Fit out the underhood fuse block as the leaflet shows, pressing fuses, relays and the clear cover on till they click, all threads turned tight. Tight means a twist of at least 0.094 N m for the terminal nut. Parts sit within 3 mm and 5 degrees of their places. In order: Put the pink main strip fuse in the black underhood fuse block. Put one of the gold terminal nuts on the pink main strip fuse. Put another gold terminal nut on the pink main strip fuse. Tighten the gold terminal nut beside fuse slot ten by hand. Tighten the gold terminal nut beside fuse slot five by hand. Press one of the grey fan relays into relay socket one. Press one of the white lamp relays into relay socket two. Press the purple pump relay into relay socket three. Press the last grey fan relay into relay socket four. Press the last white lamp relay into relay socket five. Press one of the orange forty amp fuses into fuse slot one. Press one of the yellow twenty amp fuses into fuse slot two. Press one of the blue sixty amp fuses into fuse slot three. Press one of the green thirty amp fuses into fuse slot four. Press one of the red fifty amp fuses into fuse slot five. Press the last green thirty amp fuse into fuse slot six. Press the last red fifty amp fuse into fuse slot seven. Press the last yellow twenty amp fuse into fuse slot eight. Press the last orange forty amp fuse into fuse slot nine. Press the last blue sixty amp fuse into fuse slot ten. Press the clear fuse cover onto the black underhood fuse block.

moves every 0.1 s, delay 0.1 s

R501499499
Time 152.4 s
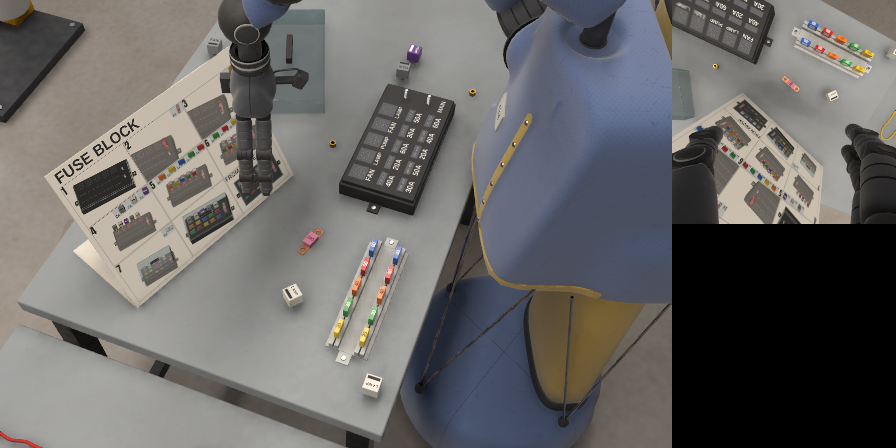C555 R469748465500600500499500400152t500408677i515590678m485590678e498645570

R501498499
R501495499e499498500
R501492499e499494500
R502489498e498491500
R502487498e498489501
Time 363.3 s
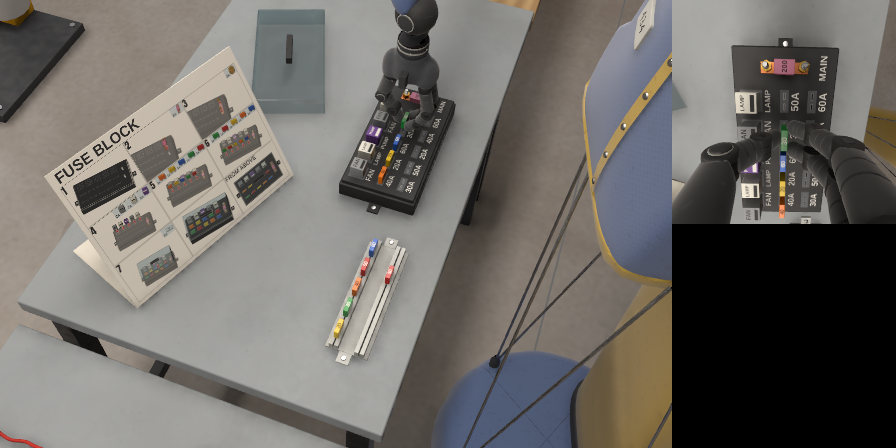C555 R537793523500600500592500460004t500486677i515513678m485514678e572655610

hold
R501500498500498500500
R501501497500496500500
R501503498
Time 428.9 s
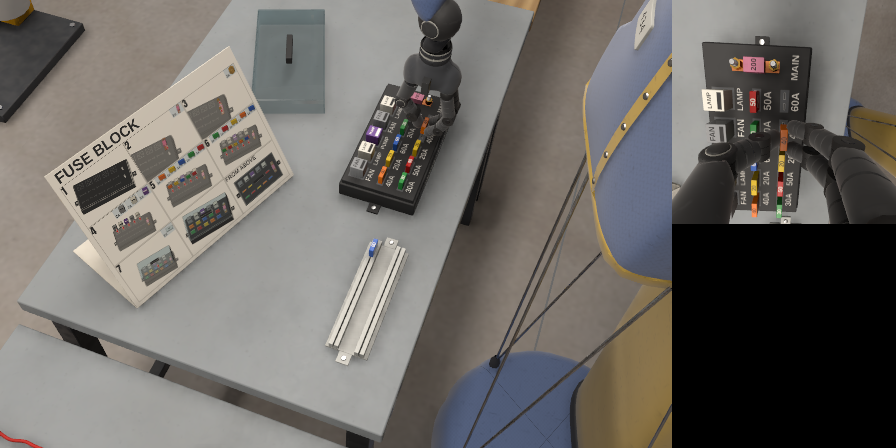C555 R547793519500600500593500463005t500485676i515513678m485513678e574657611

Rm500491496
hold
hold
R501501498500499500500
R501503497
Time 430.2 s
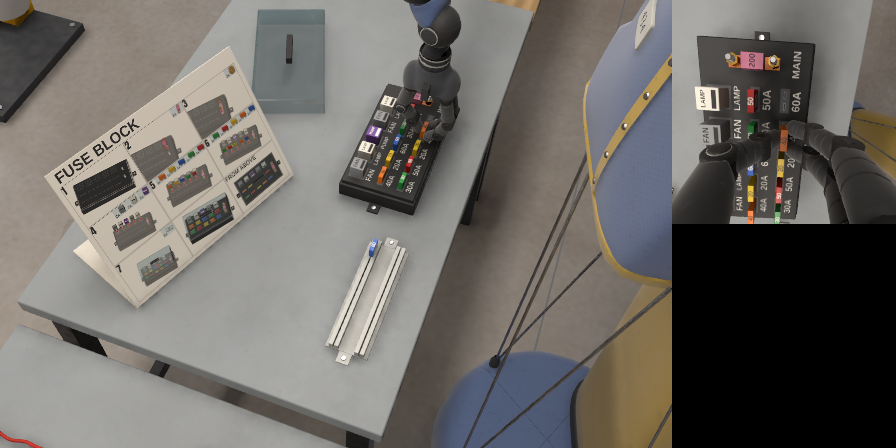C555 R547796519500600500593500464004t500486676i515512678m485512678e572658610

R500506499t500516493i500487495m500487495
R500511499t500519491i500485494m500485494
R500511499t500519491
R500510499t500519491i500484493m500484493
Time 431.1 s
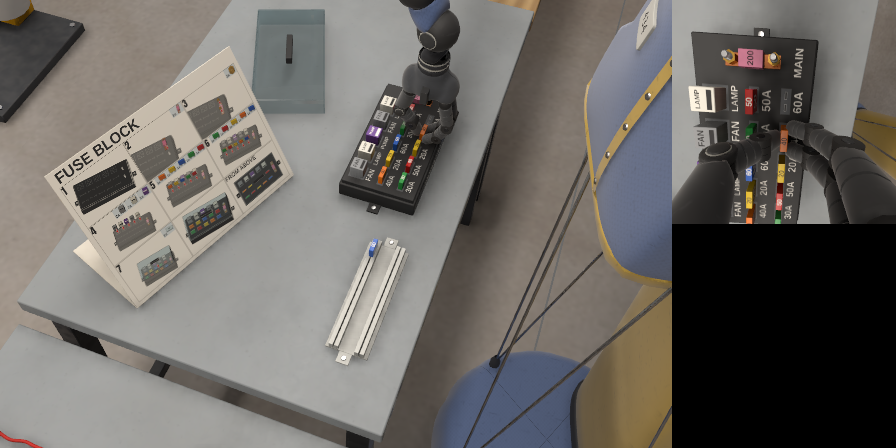C555 R547798519500600500593500464002t500487675i515512677m485512677e572659610

R501496499
R501497499500500500500
hold
hold
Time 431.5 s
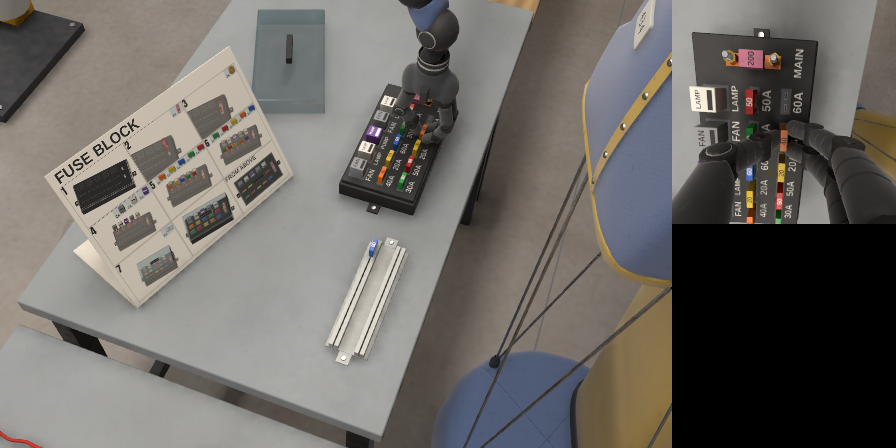C555 R547798519500600500593500464003t500486676i515512677m485512677e572659610

R501498499t500510496i500492497m500492497
R500499499t500501500i500499500m500499500
Rt500499500i500501500m500502500
Rt500498500i500502500m500502500
R501499499
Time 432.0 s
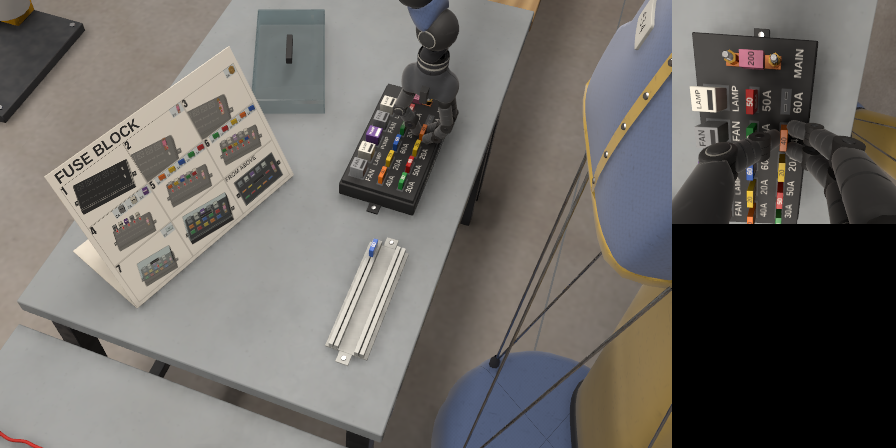C555 R547798519500600500593500464006t500485676i515513678m485513678e572659610

hold
R501496499
R501492498
R501487498
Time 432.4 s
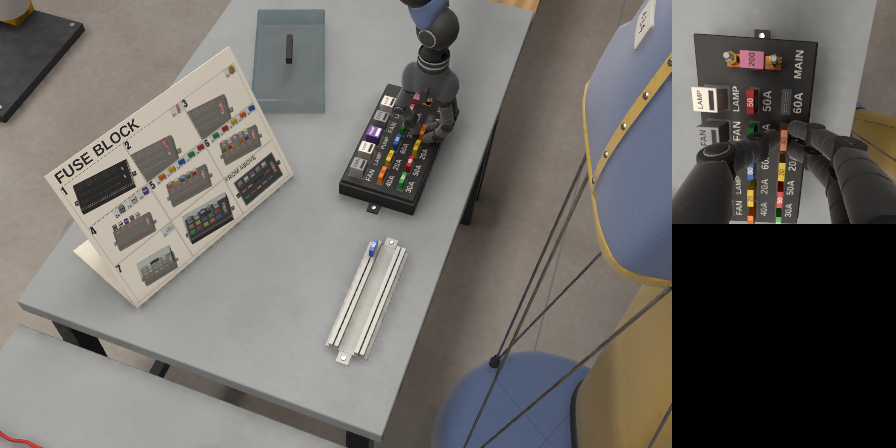C555 R547797519500600500593500464008t500483676i515515678m485515678e572659610

R501485498t500497500i500503500m500503500
R499485493t500495500i500506500m500506500e498493500
R496485486t500495500i500506500m500506500e487494496
R491488477t500496500e472496489
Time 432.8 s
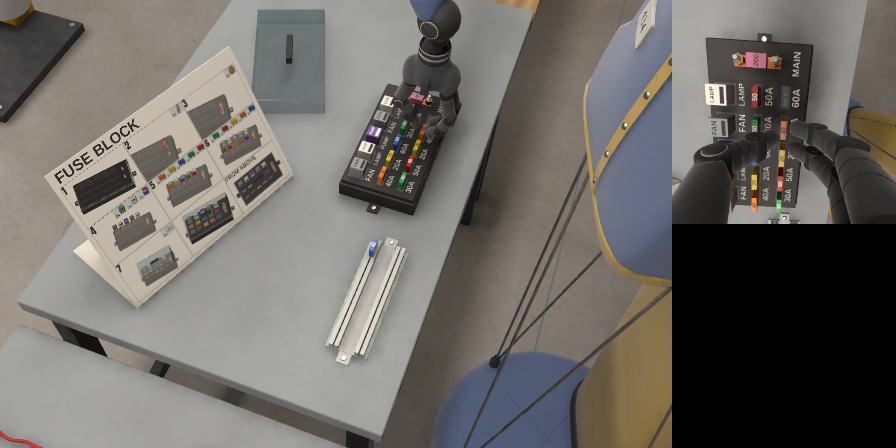C555 R546791517500600500593500464015t500480676i515518678m485518678e572656610

R488493468
R484497459i500501500m500501500
R482500453m500501500
R480500449500499500500
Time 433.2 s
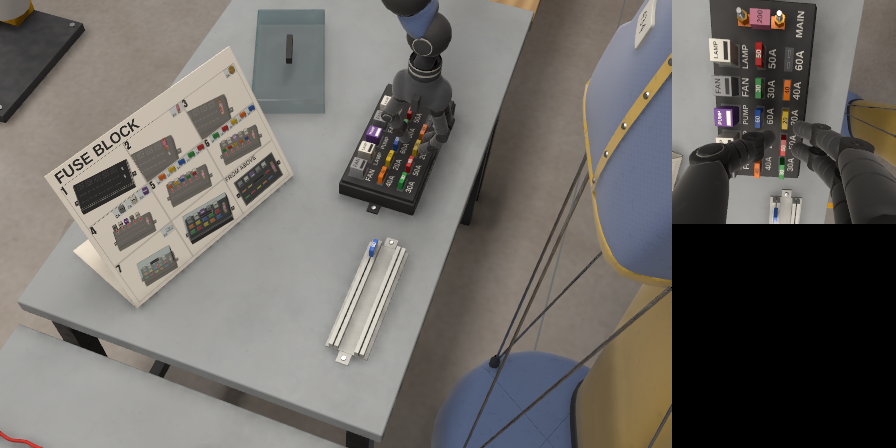C555 R540789502500600500593500464021t500477676i515521678m485521678e553657601

R480501448
R480501446
R480501445
R480502445
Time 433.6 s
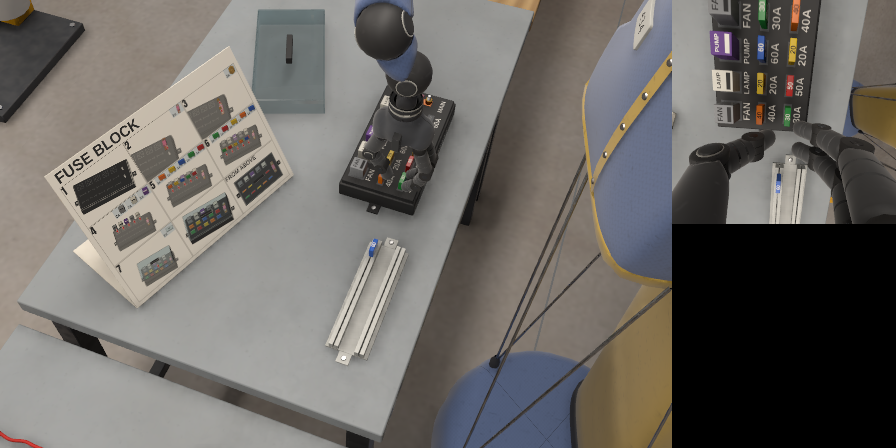C555 R530790479501600500594499465021t500477676i515521678m485521678e527663580

R480504448
R482505452
R486506461500499500500e477507466
R489506471e485506476
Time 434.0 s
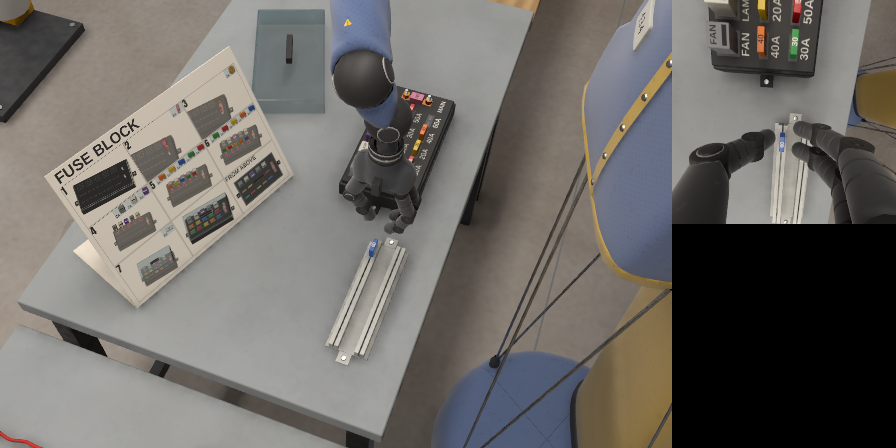C555 R521792457501600500594499465021t500477676i515521678m485521678e509669558

R493505481e492505486
R497503489499500501500
R499501495
hold
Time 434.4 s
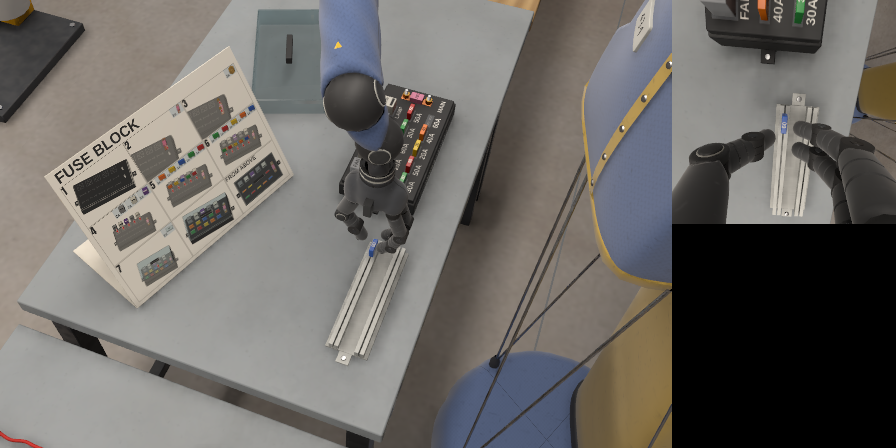C555 R518795450501600500594499466021t500477676i515521678m485521678e503671549

hold
R501501499
R502505500
R502509501
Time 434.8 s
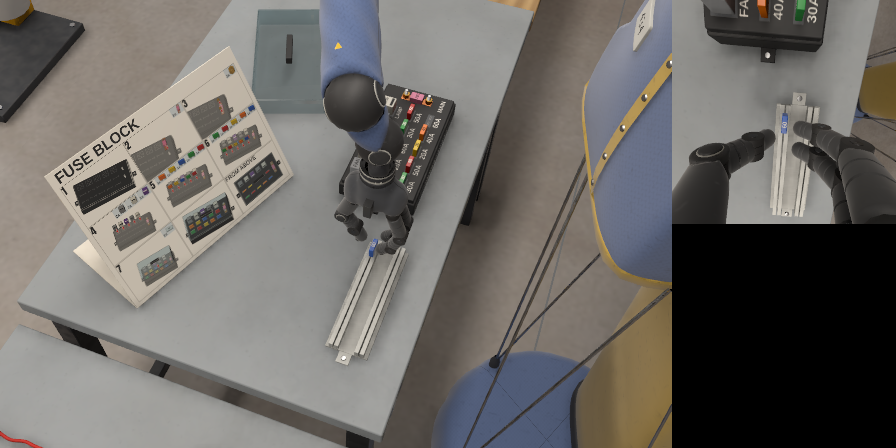C555 R518796450500600500594500466021t500477676i515521678m485521678e503671549

R502512502
R502514501
R501514500t500503500i500498500m500497500
R501510500t500502500m500498500
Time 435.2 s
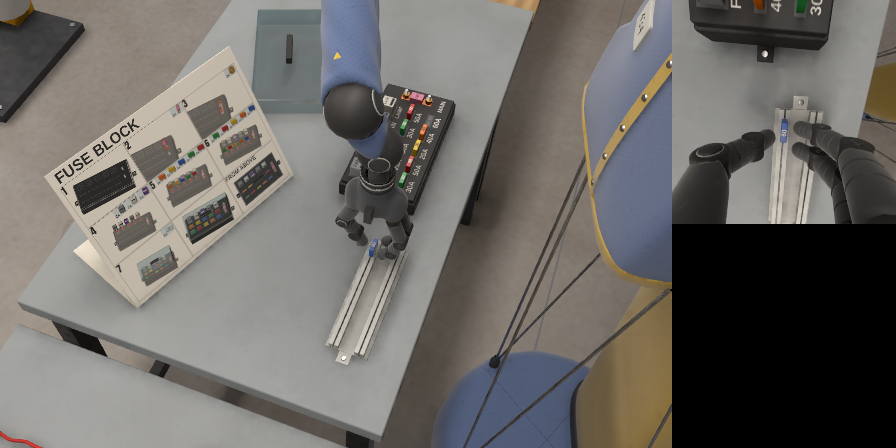C555 R519802451501600500594499466021t500477676i515521678m485521678e505675549

R501506499i500498500m500498500
R501503499t500503499i500498499m500498499
Rt500499500i500501500m500501500
Rt500503499i500497499m500497499
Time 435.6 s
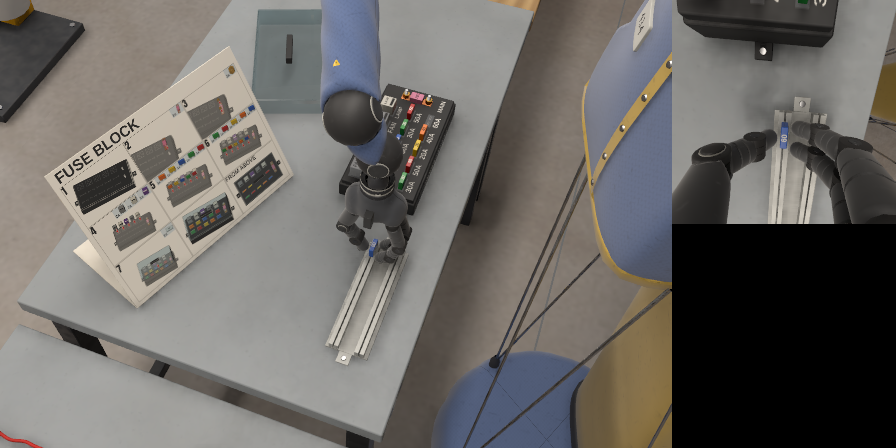C555 R519805451501600500594499466016t500480676i515519677m485519677e506678549

Rt500501501i500498501m500498501
Rt500503501i500497501m500497501
Rt500503501i500497501m500497501
Rt500504500i500495500m500495500
Rt500505500i500495500m500494500
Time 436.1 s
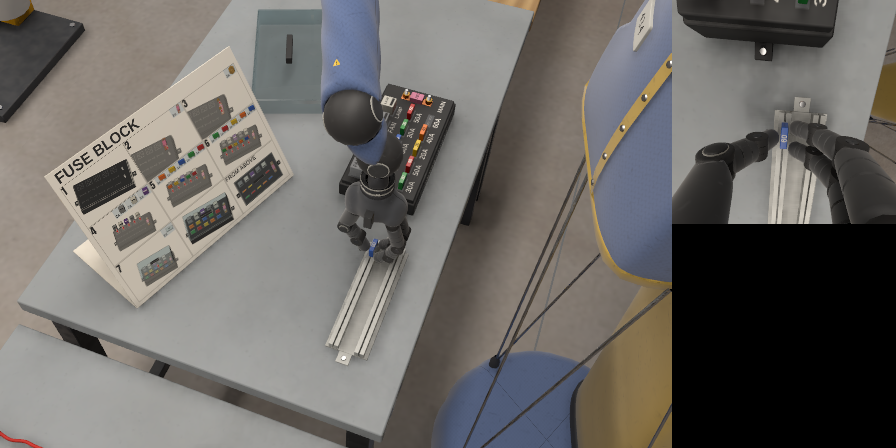C555 R519805452500600500594500466011t500483677i515516678m485516678e506678550

Rt500505500i500495500m500494500
Rt500501499i500499499m500499499
Rt500505498i500496498m500496498
Rt500509495i500493496m500493496
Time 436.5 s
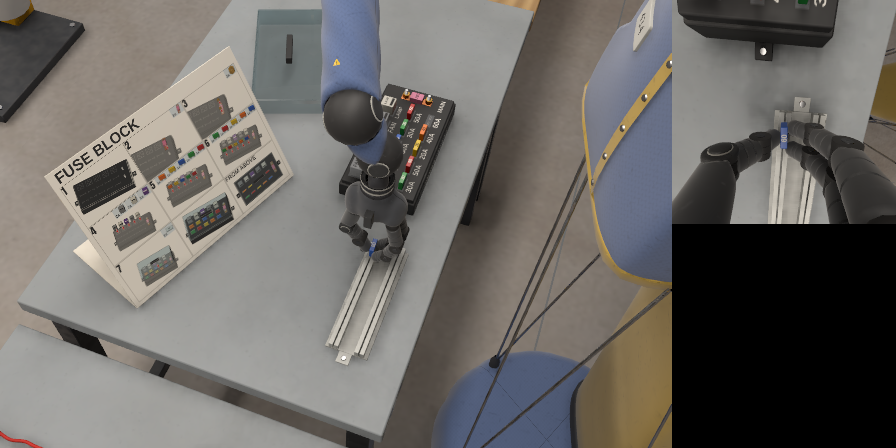C555 R519804452500600500594500466005t500485677i515513679m485513679e506678550

Rt500512495i500491496m500491496
hold
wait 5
Rt500505498i500496499m500496499
Rt500499500i500499500m500499500
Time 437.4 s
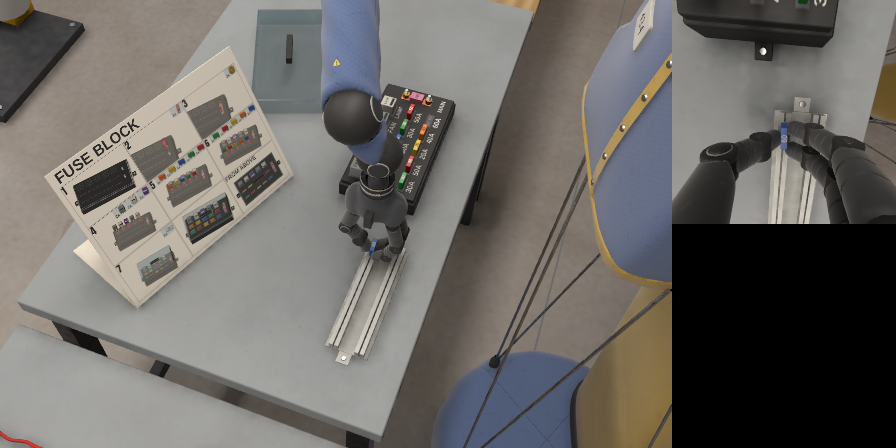C555 R519805452500600500594500466003t500486676i515512678m485512678e506678550

Rt500498500i500502500m500502500
Rt500497500i500503500m500503500
Rt500497500i500504500m500504500
hold
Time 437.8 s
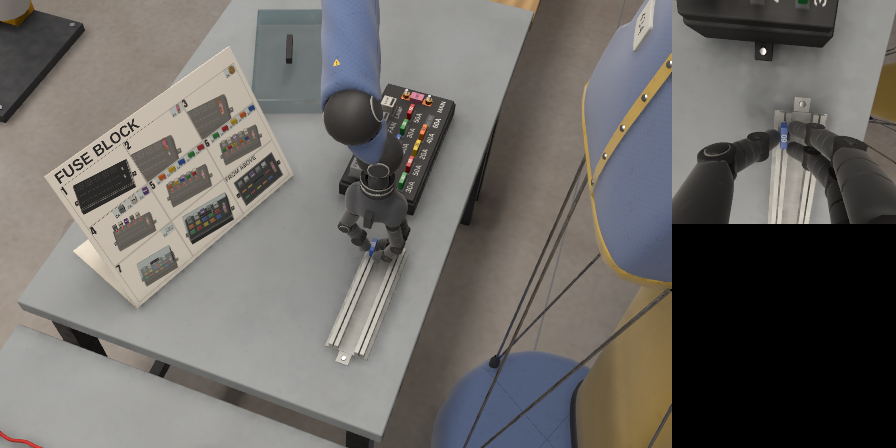C555 R519805452500600500594500466009t500483676i515515678m485515678e506678550

Rt500498500i500503500m500503500
hold
Rt500499500
Rt500499500
hold
R501499501
R502498501
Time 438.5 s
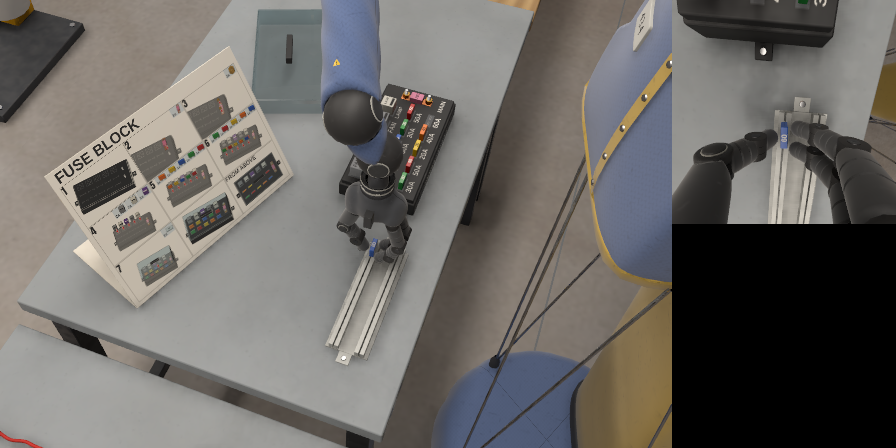C555 R519805452500600500594500466015t500480677i515518678m485518678e506678550

hold
R501499499
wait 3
Rt500505500i500495500m500495500
hold
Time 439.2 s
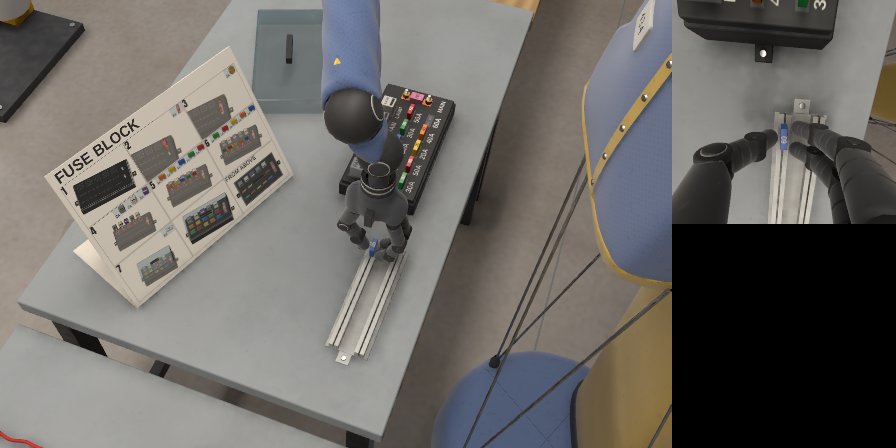C555 R519805452500600500594500466015t500480676i515518678m485518678e506678550

Rt500505500m500495500
Rt500505500i500495500m500494500
Rt500499500i500498500m500499500
Rt500504498i500497499m500496498
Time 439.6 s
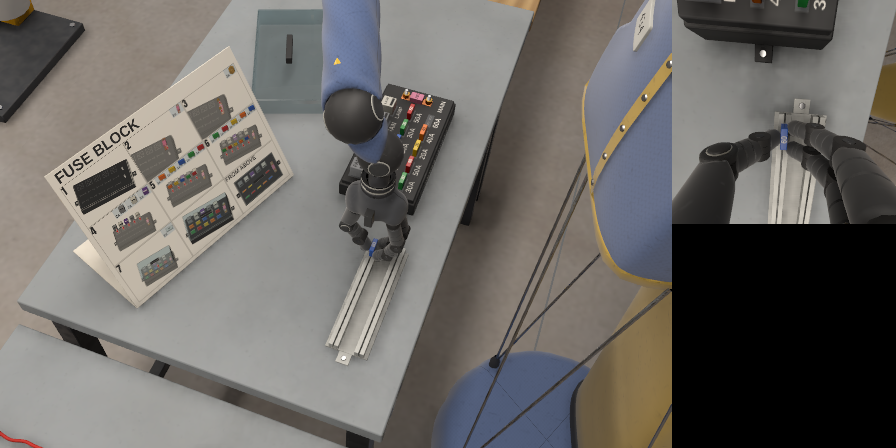C555 R519804452500600500594500466006t500485677i515513678m485513679e506678550

Rt500509496i500494497m500494497
Rt500513494i500492496m500491496
Rt500512495
Ri500492497
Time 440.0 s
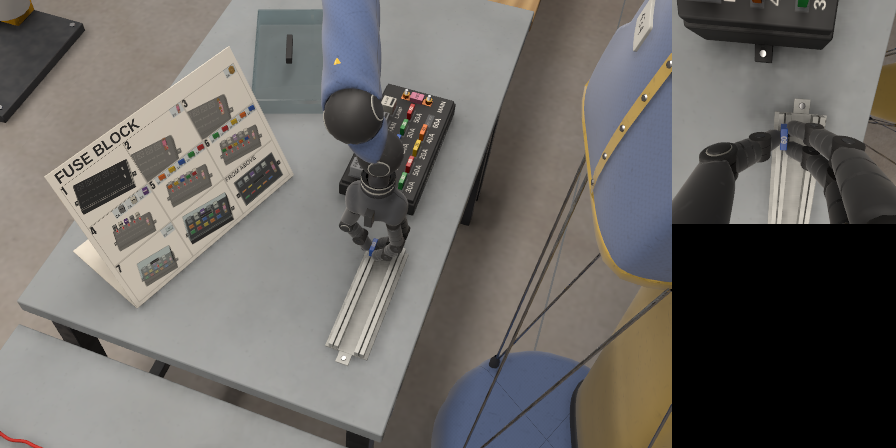C555 R519805452500600500594500466004t500486676i515513678m485513678e506678550

hold
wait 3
R501496499t500509496i500493497m500493497
R501492499t500508497i500494498m500494498
R501488499t500507498i500495498
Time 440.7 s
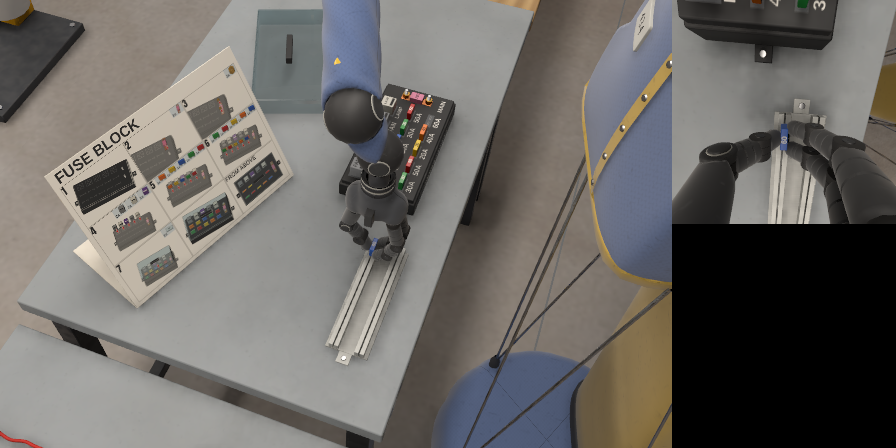C555 R519804452500600500594500466004t500486676i515513678m485513678e506677550

R501485499t500506498m500495498
R501479499i500496499e497484502
R501473499t500505498
R502471503m500495498
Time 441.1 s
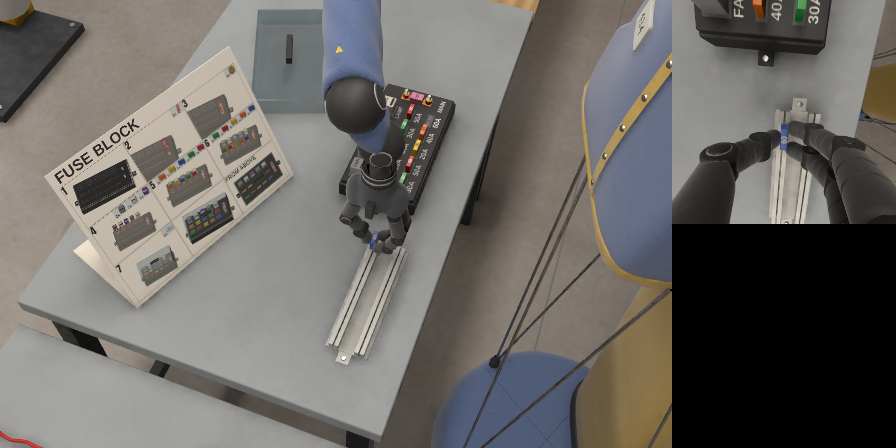C555 R519797452500600500594500466004t500486676i515513678m485513678e505673551

R505471509m500496498
R509473518
R512477526e514473528
R517483536501501500500e520472535
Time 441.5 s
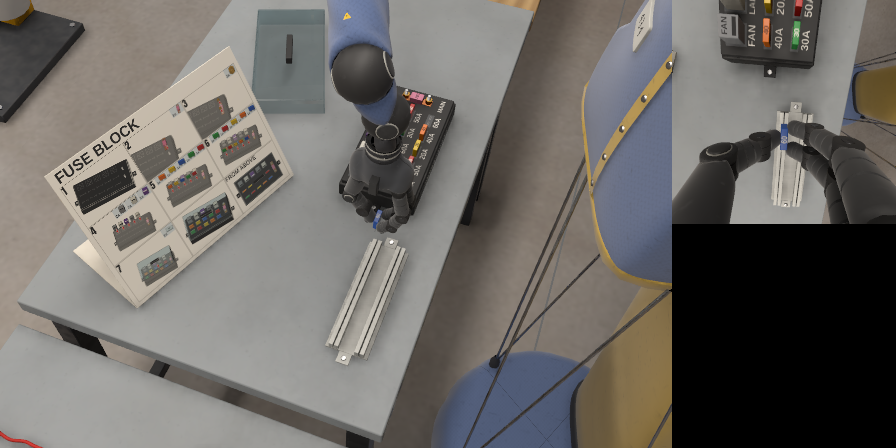C555 R521785457500600500594500466005t500486676i515513678m485513678e507664556

R519488544e533483545
R521494549m500496499e545492554
R522497551e553494557
R523499551e558495554
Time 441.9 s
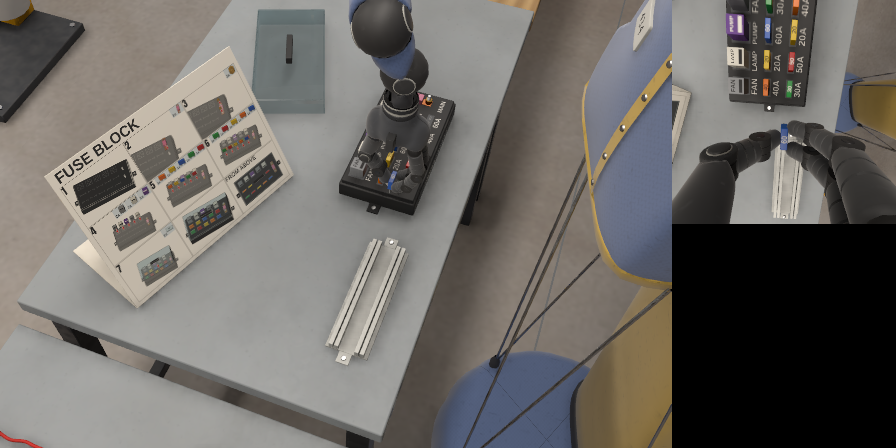C555 R529780476500600500594500465005t500486676i515513678m485513678e520655575

R522499548e560494550
R521499547e564494546
R521500546e568494544
R520500545e572494541
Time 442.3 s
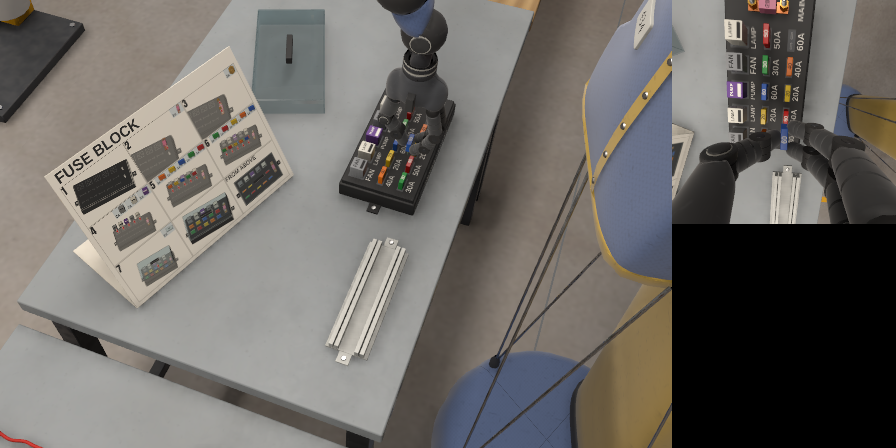C555 R538780499500600500594500465005t500486676i515513678m485513678e545653597

R521503546501501499500e574495537
R520507545e573496529
R517513538e561499522
R513517528e545501515
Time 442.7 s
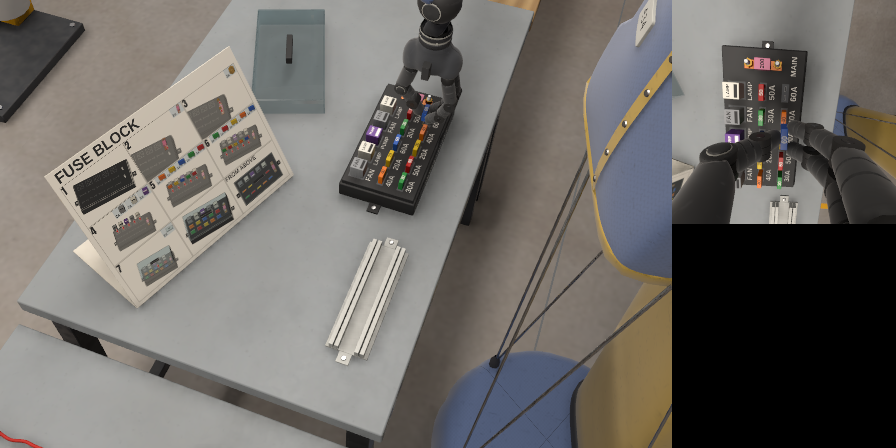C555 R547782519501600500593499464005t500486676i515513678m485513678e576651612

R508518518e531503508
R504516510e518503506
R502513504e509504504
R501509500e505503503
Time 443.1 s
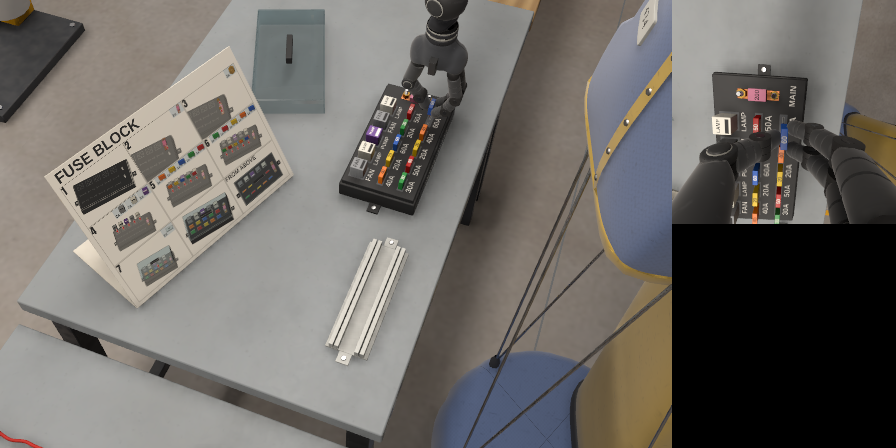C555 R551790529501600500593499464005t500486676i515513678m485513678e588652615

R502504499500500501500e506500502
Re506499501
hold
hold
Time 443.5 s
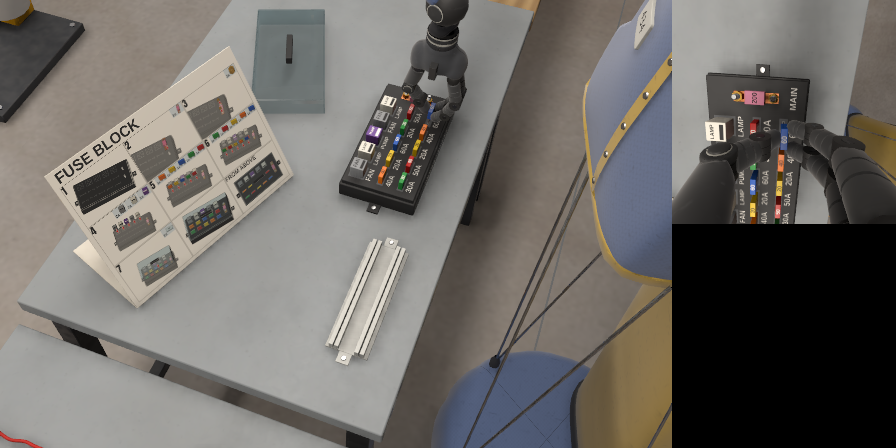C555 R551793530500600500593500464005t500486676i515513678m485513678e588653616

hold
hold
Rt500507497i500494497m500493497
Rt500511495i500491496m500490496
hold
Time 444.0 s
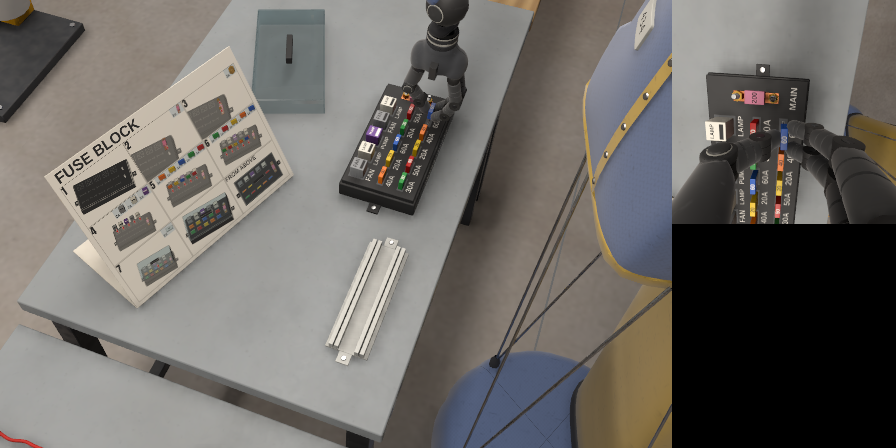C555 R551793529500600500593500464004t500486676i515513678m485513678e588653616

hold
R500500498
R499502498
R500503499
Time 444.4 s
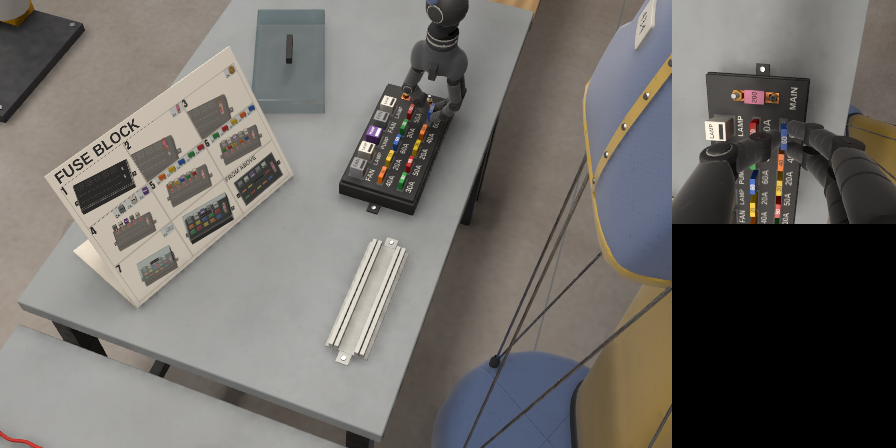C555 R551793529500600500593500464004t500486676i515512678m485513678e588653615

R501503499
R501504499
R501504498
R501502498
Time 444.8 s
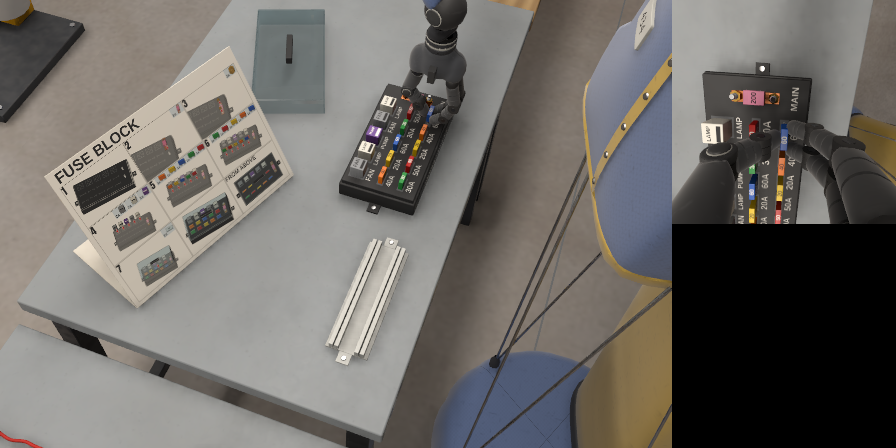C555 R551795529500600500593500464003t500486676i515513678m485513678e587654615

hold
hold
R500506499t500516493i500487495m500487495
R500511499t500519491i500484493m500484493
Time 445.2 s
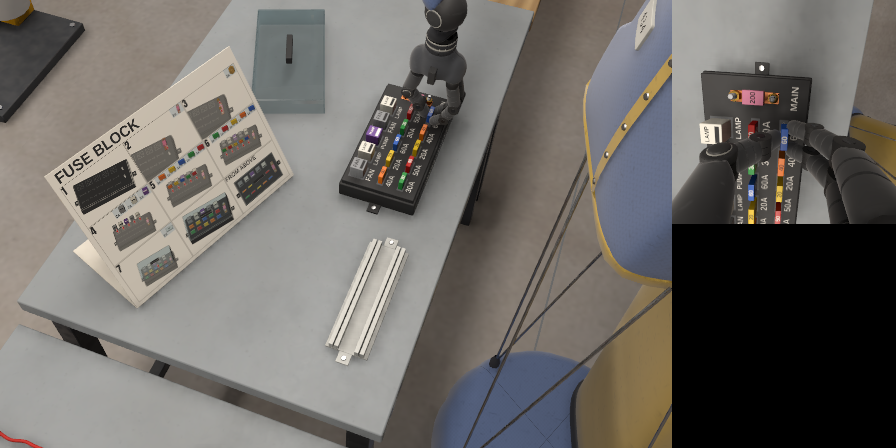C555 R551796529500600500593500464003t500487676i515513678m485513678e587655615

R500511499
R500510499
Rt500519491i500485494
hold
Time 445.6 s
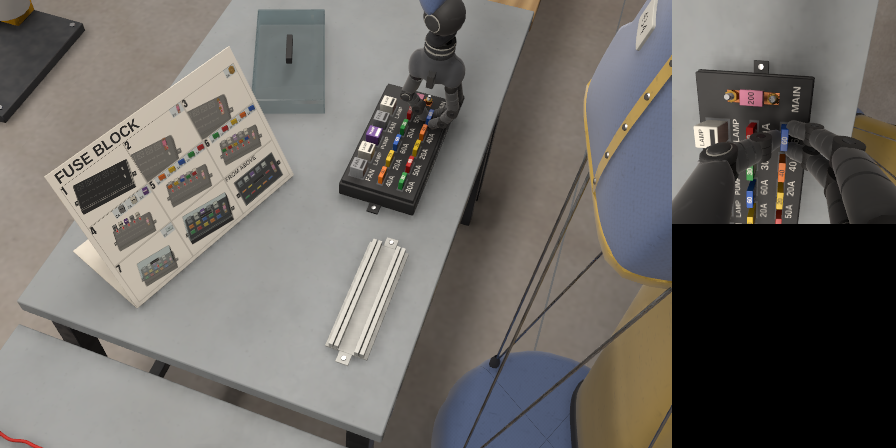C555 R550798529500600500593500464002t500487675i515512677m485512677e586656615

hold
R501501499
R501496499
R501496499500500500500
hold
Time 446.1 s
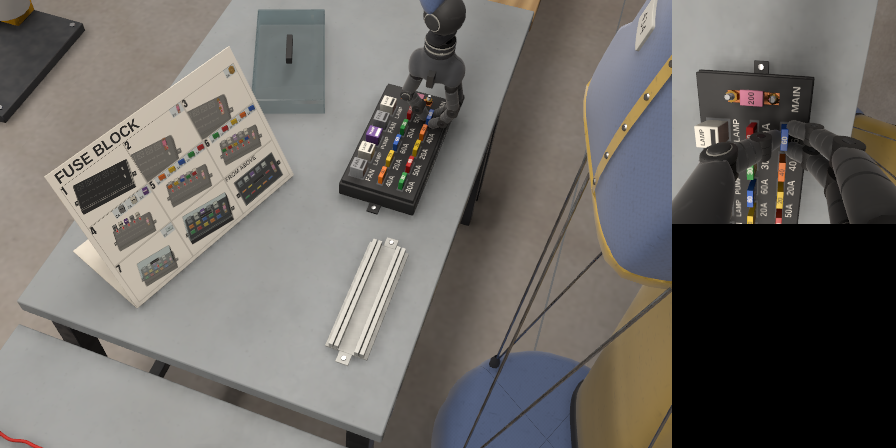C555 R550798529500600500593500464003t500487676i515513677m485512677e586656615

hold
R500498499t500510496i500492497m500492497
Rt500501500i500499500m500499500
Rt500499500i500501500m500501500
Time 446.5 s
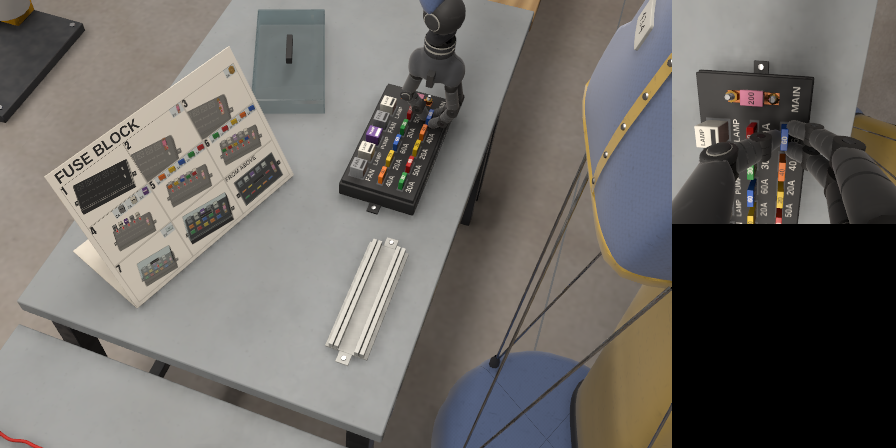C555 R550798529500600500593500464003t500487676i515513677m485512678e586656615

Rt500498500i500503500m500502500
hold
R501498499t500499499
R501495498m500501499
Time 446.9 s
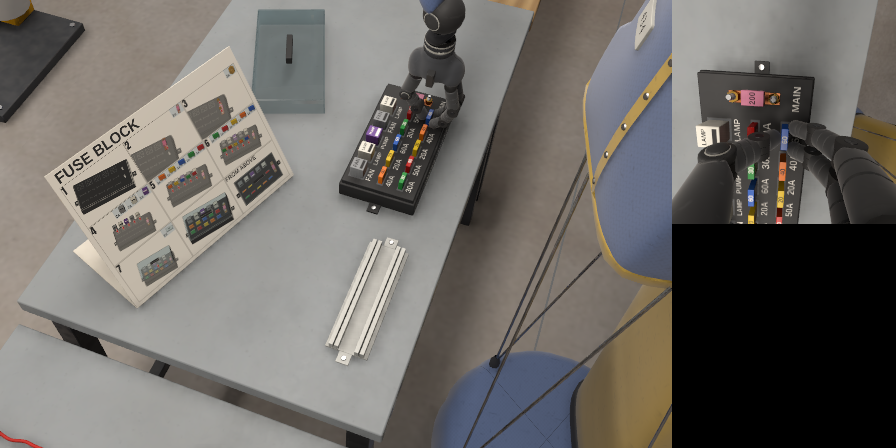C555 R550798530500600500593500464008t500484676i515516678m485515678e586656615

R501492498
R501489499
R500485499t500495501i500504500m500505501
R496483501t500489501i500510500m500511501
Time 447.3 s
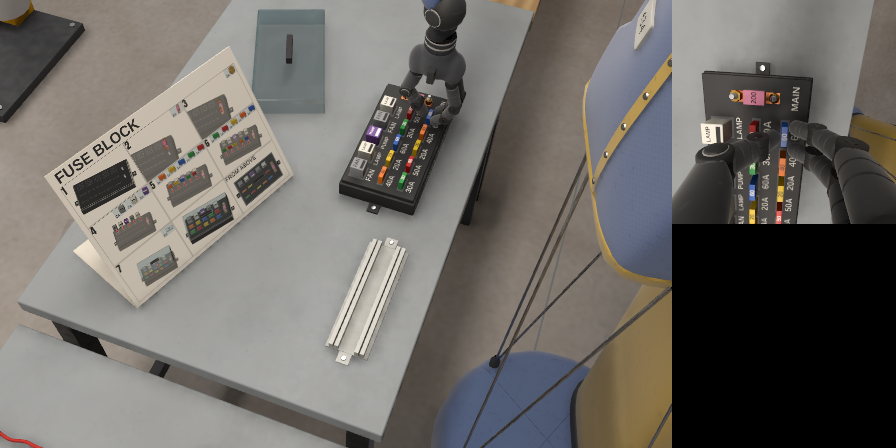C555 R550795530500600500593500464009t500484675i515516678m485516677e588655615

R491485505500499500500
R483488510500497499500t500493500e503489502
R474490515500496500500t500497500i500503500
R464494520500495500500
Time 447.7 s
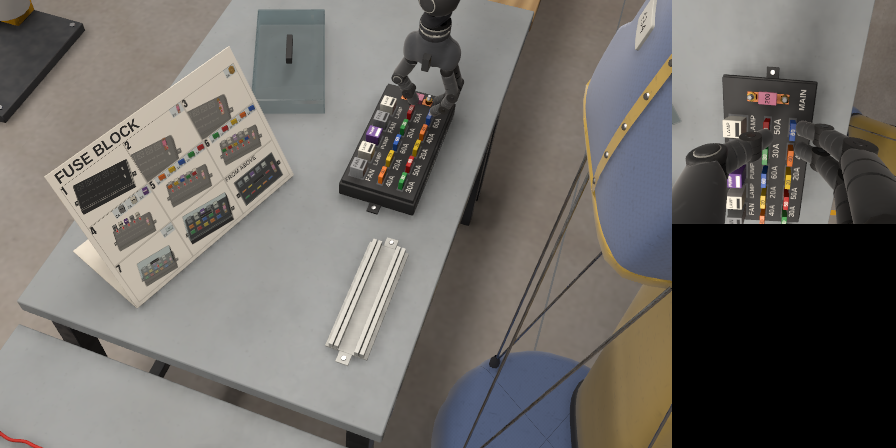C555 R546789532500600499594500466029t500474676i515525678m485526678e589651616

R457498525501494500500
R450498529501492500500
R447498531500492500500e485494496
R445498532500492500500e482493496
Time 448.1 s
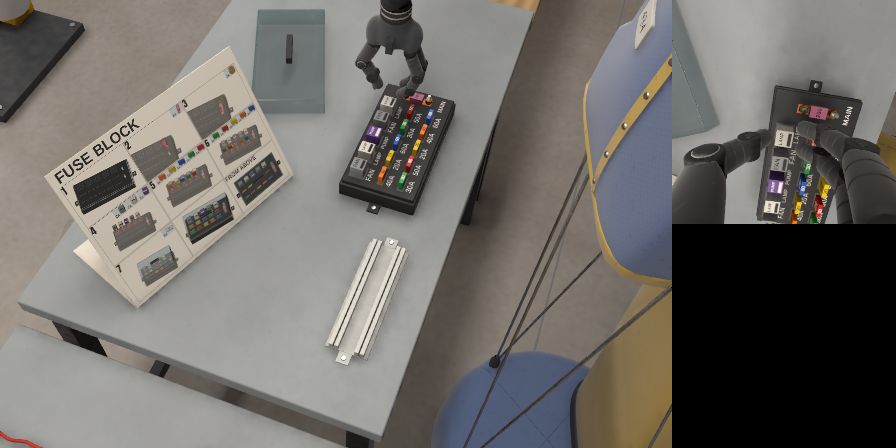C555 R527788544501600500597499475031t500472676i515526678m485526678e586649615

R446498532501492501500e479495494
R446498532501492501500
R446498532501492501500
R450498530501493501500
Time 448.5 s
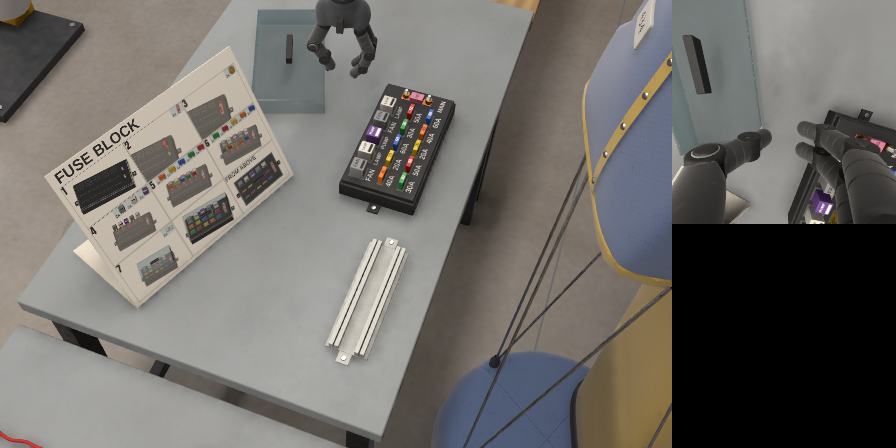C555 R502788558501600499599499488031t500472676i515526678m485527678e576646612

R455498527501494501500e475499490
R462498522501495501500e476497490
R471498517501496501500
R481498511501497501500
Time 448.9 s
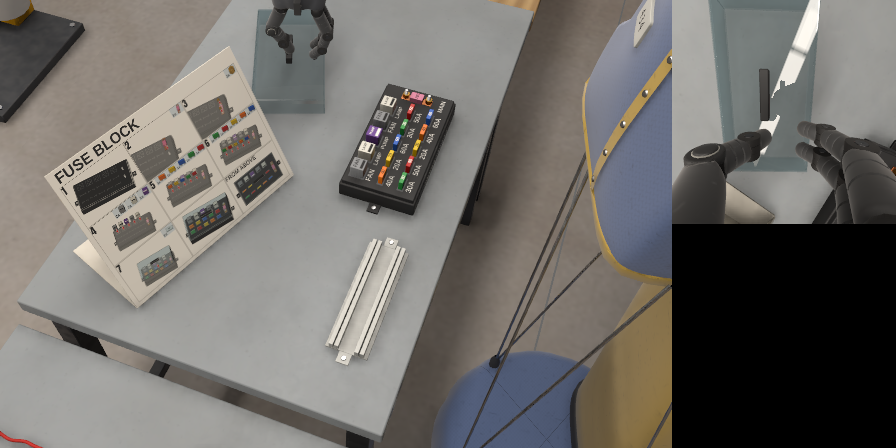C555 R481788571501600499600499498031t500472676i515526678m485527678e564645608

R490498505501498501500
R496498502
hold
hold
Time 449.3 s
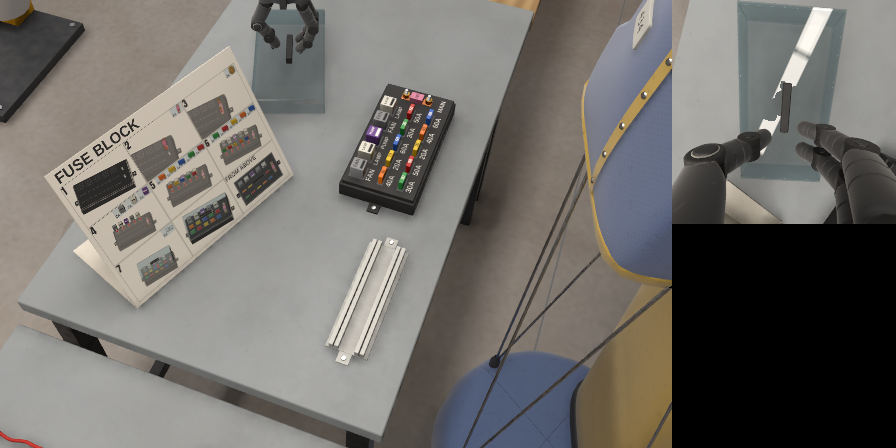C555 R474788575501600500600499501031t500472676i515526678m485527678e561645606

hold
R501501501
R501503505
R501506510
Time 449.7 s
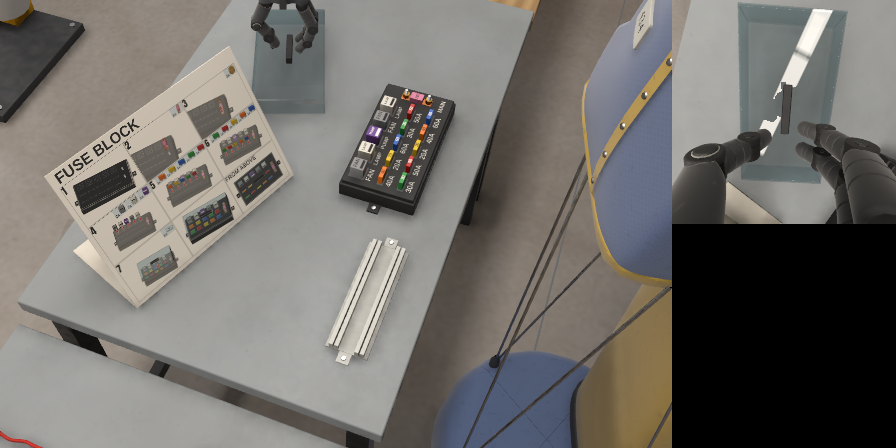C555 R474789576501600500600499501031t500472676i515526678m485527678e561646606

R501509513
R502511513
R502512511
R501512507
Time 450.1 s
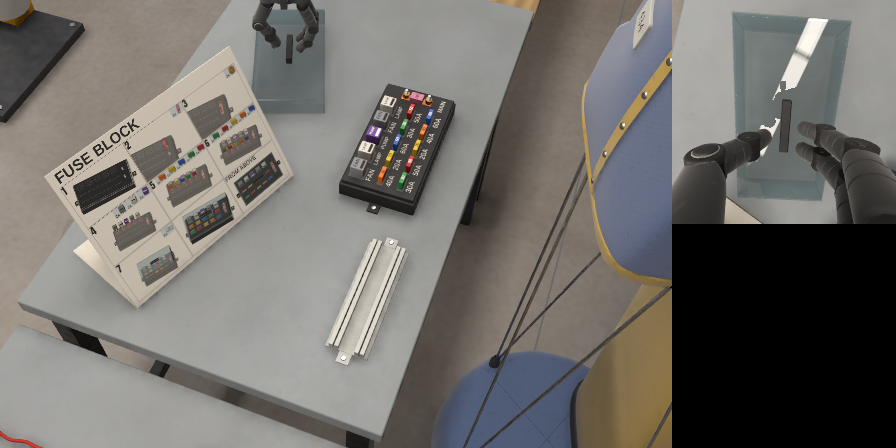C555 R475794582501600500600499501031t500472676i515526678m485527678e561647606

R500510502
R501506500
R501503499
R501501498
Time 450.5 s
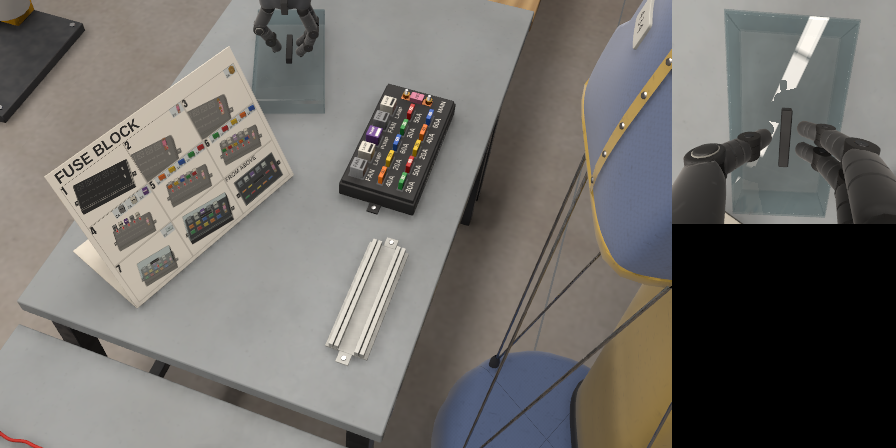C555 R474798583501600500600499501031t500472676i515526678m485527678e560650606

hold
Rt500504500i500496500m500495500
hold
Ri500496500
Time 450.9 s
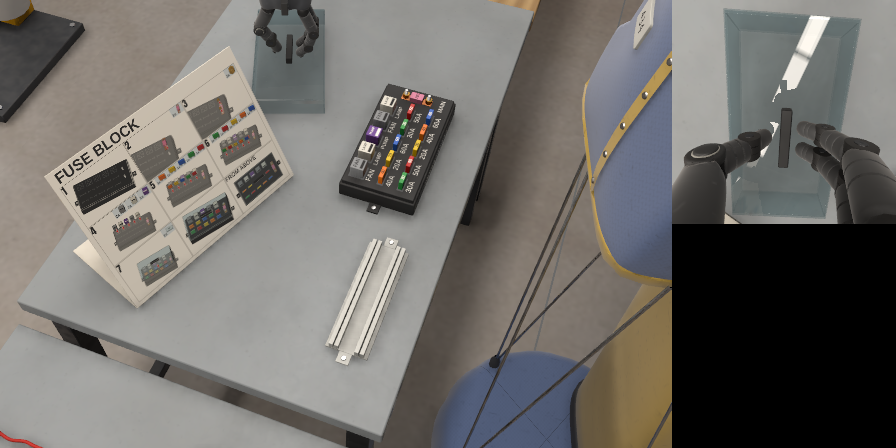C555 R474798583500600500600500501029t500474676i515525678m485526678e560650606

Rt500504500i500496500m500495500
Rt500504500i500496500m500495500
Rt500504500i500496500m500494500
Rt500504500i500496500
